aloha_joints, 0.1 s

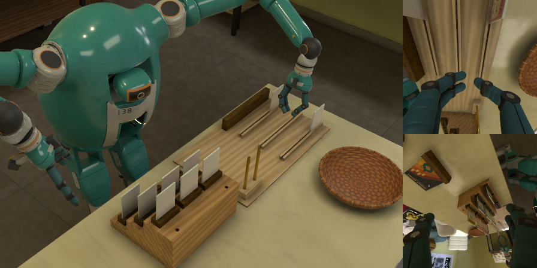R joints 72 119 -56 111 136 -70 -144, 379 -391 1095, 22 42 -88, -89 45 -1, 126, tips 0 -75 146, 12 74 147, -12 74 147. L joints 83 96 -88 93 -65 67 14, 428 458 905, 0 -20 -98, 100 10 -2, 14, tips 0 16 146, 12 -15 147, -12 -15 146. Torso joints 466. Base. Camera 1231 -852 2025, -52 56 -64, 70 71 5
[1.451, 1.682, -1.542, 1.624, -1.136, 1.163, 0.237, 0.11, 0.000, 0.016, 0.146, 0.012, -0.015, 0.147, -0.012, -0.015, 0.146, 1.260, 2.085, -0.981, 1.933, 2.372, -1.215, -2.511, 1.00, 0.000, -0.075, 0.146, 0.012, 0.074, 0.147, -0.012, 0.074, 0.147, 0.466, 0.000, 0.000, 0.000]

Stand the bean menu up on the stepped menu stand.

[1.414, 1.647, -1.544, 1.412, -1.081, 1.202, 0.051, 0.11, 0.000, 0.016, 0.145, 0.012, -0.015, 0.147, -0.012, -0.014, 0.147, 1.258, 2.082, -0.983, 1.932, 2.369, -1.214, -2.511, 1.00, 0.000, -0.075, 0.146, 0.012, 0.074, 0.147, -0.012, 0.074, 0.147, 0.467, 0.000, 0.000, 0.000]
